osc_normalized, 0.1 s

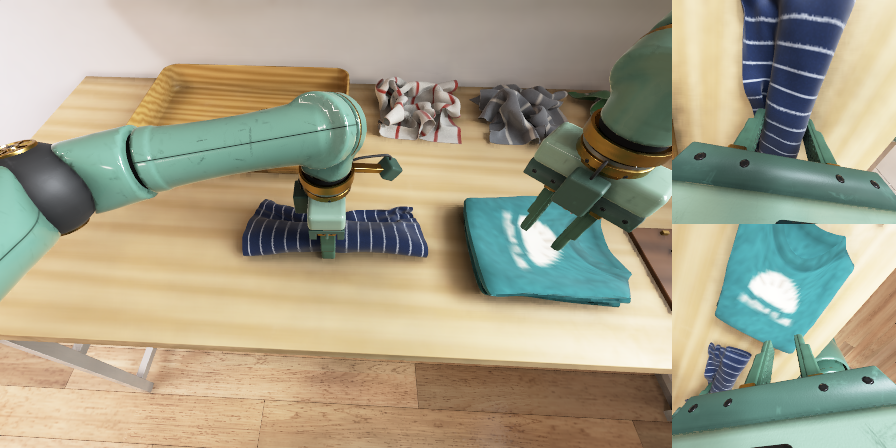R 439 -245 901, -1 -1 -100, -71 -71 1, 30. L 485 30 796, -1 0 -100, -100 -4 1, 51. Base. Head 3 54. Camera 195 4 1237, 58 3 -81, 5 -100 0

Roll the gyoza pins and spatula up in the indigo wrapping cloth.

[0.000, 0.000, 0.000, 0.000, 0.000, 0.000, 0.46, 0.003, 0.000, 0.002, 0.000, 0.000, 0.000, 0.10, 0.000, 0.000, 0.000, 0.000, 0.000]
